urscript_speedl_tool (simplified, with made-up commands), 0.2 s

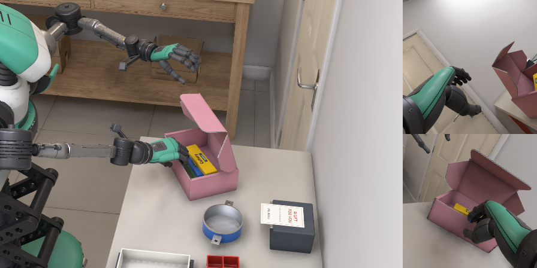R -17 1148 1369, 32 88 34, 81 -44 39, 17, tips 15 31 124, 21 64 126, 4 63 125, -12 63 122, -27 65 109. L 12 1011 1637, 78 52 -37, -37 84 40, 70, tips 15 -4 125, 21 -89 125, 4 -89 125, -13 -90 122, -27 -91 109. Base. Camera 2095, 3 61 79, 100 -6 0

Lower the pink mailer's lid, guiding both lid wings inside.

right: speedl(in_tool([0.057, -0.043, -0.011, 0.25, -0.31, 0.30]), a=5)
right: rq_move(222)
right: set_thumb([0.000, 0.017, -0.004])
right: set_index([0.000, -0.006, -0.003])
right: set_middle([0.005, 0.001, -0.001])
right: set_ring([0.000, -0.025, 0.000])
right: set_little([0.000, -0.029, 0.000])
left: speedl(in_tool([0.000, 0.000, 0.000, 0.00, 0.00, 0.00]), a=5)
left: rq_move(68)
left: set_thumb([0.000, 0.000, 0.000])
left: set_index([0.000, 0.000, 0.000])
left: set_middle([0.000, 0.000, 0.000])
left: set_ring([0.000, 0.000, 0.000])
left: set_little([0.000, 0.000, 0.000])
set_base([0.000, 0.000, 0.00])
